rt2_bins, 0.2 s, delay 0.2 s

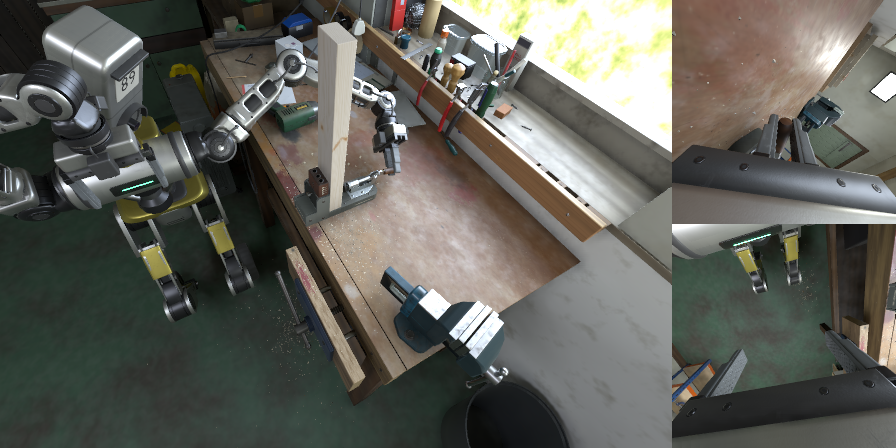R 278 21 1151, 0 0 -100, 0 100 0, 110. L 311 659 948, 84 -26 -47, 52 19 83, 18. Camera 802 163 1632, -48 30 -83, 47 88 5

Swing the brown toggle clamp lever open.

0 128 128 128 128 128 128 0 128 129 132 138 123 121 140
